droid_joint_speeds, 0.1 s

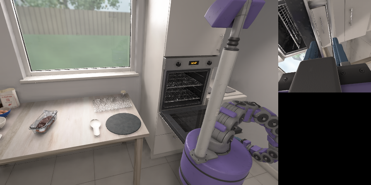R joints 73 32 22 17 58 30 -77, 224 -447 765, 97 10 -21, -21 0 -98, 38. Torso joints 112. Base. Camera -491 629 1649, 86 -28 -43, -29 -96 4

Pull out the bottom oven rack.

[0.19, -0.30, 0.12, 0.22, -0.64, -0.25, 0.21, 0.60, 0.000, 0.000, 0.000, 0.00]
